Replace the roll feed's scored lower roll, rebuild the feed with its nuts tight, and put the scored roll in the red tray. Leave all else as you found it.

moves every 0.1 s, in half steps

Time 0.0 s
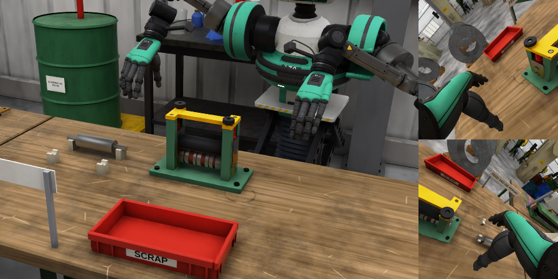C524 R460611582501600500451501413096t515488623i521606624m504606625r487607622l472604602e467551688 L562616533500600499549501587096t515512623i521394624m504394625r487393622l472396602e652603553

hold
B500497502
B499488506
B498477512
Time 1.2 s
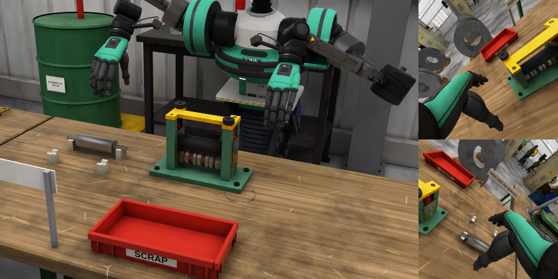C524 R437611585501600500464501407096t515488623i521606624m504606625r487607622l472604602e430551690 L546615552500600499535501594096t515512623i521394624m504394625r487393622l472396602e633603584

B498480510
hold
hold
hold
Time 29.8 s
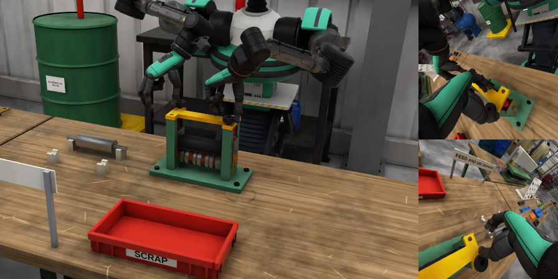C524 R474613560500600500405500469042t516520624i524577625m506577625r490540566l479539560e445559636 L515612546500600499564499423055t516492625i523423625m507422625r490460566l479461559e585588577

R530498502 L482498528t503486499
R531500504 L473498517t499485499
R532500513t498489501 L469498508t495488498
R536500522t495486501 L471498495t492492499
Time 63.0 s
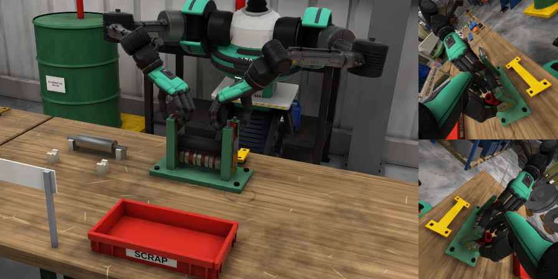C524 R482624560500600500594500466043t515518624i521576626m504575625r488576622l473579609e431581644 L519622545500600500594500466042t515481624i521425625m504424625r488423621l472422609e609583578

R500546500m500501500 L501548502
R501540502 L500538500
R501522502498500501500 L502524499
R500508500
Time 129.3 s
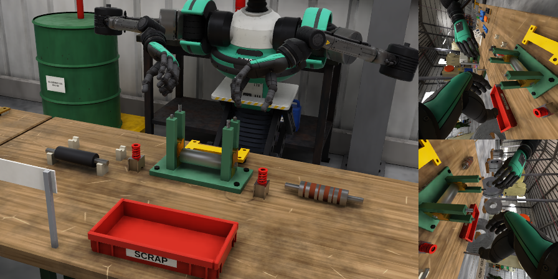C524 R466605562465566433582487444048t515516624i521578625m504578625r488579622l473581609e417582678 L532604538478580444595505470049t515485624i522422626m504421626r488422622l473419609e637588590

R401498490520544465500 L556502440553504475500
R401498490520544465500 L550522444551504476500
R401498490520542468500 L544548450550504477500
R401498490520542468500 L531578463544504479500
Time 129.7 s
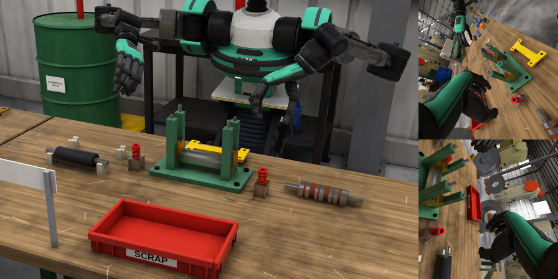C524 R445605560467584457555480419048t515516624i521578625m504578625r488579622l473581609e417582678 L543609528490597479594502467049t515485624i522422626m504421626r488422622l473419609e624587583

R401500490520542468500 L518592476534502483500e453514483
R404510491522544467500e504490476 L511580488523500488500
R414526491520542468500e504494473 L507554493515500493500
R434558493519540471500e505502478 L502528496507500496500
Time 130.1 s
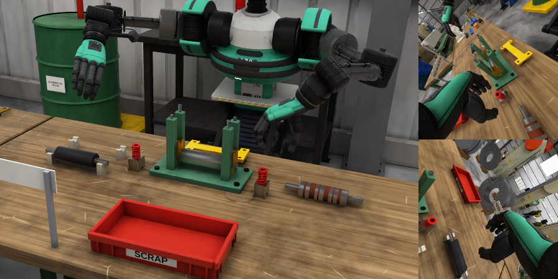C524 R425608559479596480522485404048t515516624i521578625m504578625r488579622l473581609e418581674 L546626525499600499594501466049t515485624i522422626m504421626r488422622l473419609e616590580

R451590494518538472500
R463604495515534476500
R473604498515530479500
R480580499511522484500
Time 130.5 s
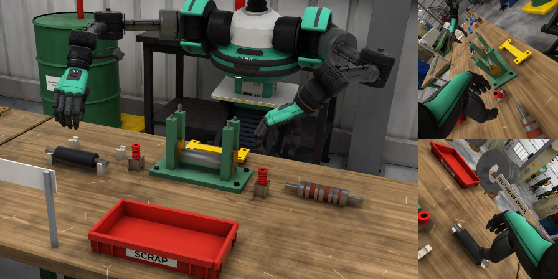C524 R417629558495600497494496400048t515516624i521578625m504578625r488579622l473581609e419585669 L546627525500600500594500466049t515485624i522422626m504421626r488422622l473419609e615590580

R486556497507516488500
R494528499 L501498502
hold
R501498502
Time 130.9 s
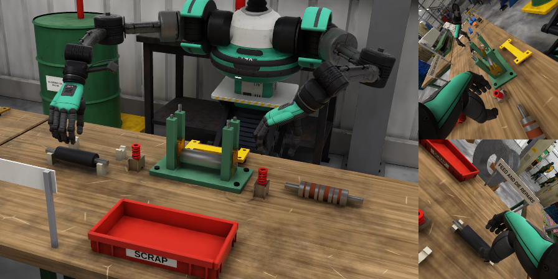C524 R415637558500600500487500401048t515516624i521578625m504578625r488579622l473581609e419587667 L546627525500600500594500466049t515485624i522422626m504421626r488422622l473419609e615590580

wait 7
R501498502
hold
hold
hold
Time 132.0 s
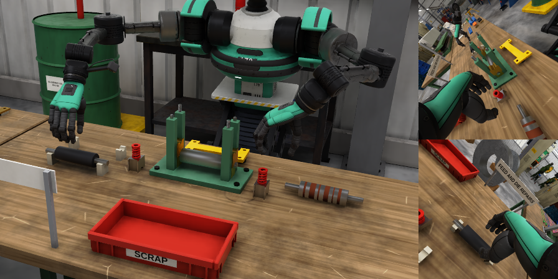C524 R415637558500600500487500401048t515516624i521578625m504578625r488579622l473581609e419587667 L546627525500600500594500466049t515485624i522422626m504421626r488422622l473419609e615590580

R500524500t500495500i500505500m500505500r500505500l500505500
R500548500
R501564502
R501566502r500501500e501514497
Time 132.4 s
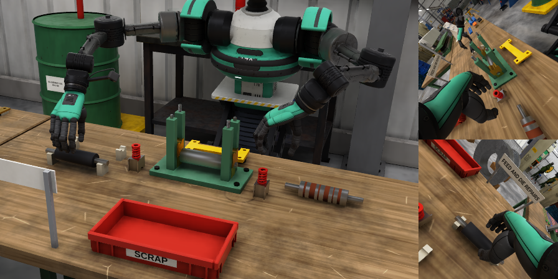C524 R415645558500600500487500401057t515511624i521583625m504583625r488583622l472586609e420590667 L546627525500600500594500466049t515485624i522422626m504421626r488422622l473419609e615590580

R500556500
R500536500
R501516502
R498504501
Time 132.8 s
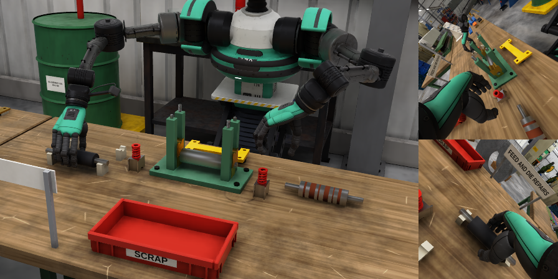C524 R416654558500600500487500401057t515511624i521583625m504583625r487584622l472586609e420592666 L546627525500600500594500466049t515485624i522422626m504421626r488422622l473419609e615590579

hold
hold
Rt500504500i500497500m500497500r500497500l500498500
Rt500509500i500491500m500492500r500492500l500492500
R501498502t500513500i500488500m500488500r500488500l500489500
